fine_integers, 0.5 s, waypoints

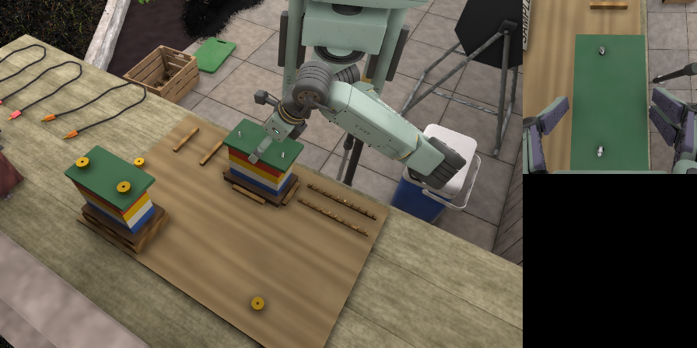R 483 -139 156, -14 -39 -91, -94 33 0, 109. Base. Camera 1076 -22 824, -59 -13 -80, -21 98 0
48338,-13930,15598,16022,-22660,3463,10949,0,0,0

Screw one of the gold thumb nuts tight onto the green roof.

48338,-13930,16397,16025,-22665,3448,11189,-5,-9,-2
